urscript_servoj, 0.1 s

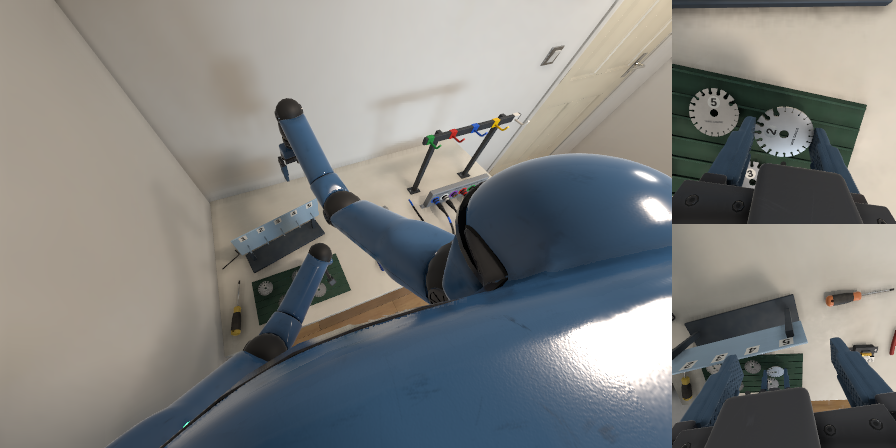R joints 0 49 66 0 -115 0, 682 -216 344, 0 0 -100, 0 -100 0, 94. L joints -50 21 61 -11 -72 45, 441 -144 52, 25 -1 -97, -12 -99 -2, 59. Torso joints 816. Camera 91 -34 928, 47 -27 -84, -49 -87 0
servoj([-0.0001, 0.8548, 1.1441, -0.0007, -1.9987, -0.0005]) # right
rq_move(0) # right
servoj([-0.8641, 0.3587, 1.0597, -0.1949, -1.2511, 0.7819]) # left
rq_move(96) # left
set_torso([0.816])

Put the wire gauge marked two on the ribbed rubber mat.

servoj([-0.8332, 0.4586, 0.8644, -0.0818, -1.2440, 0.7105]) # left
rq_move(123) # left
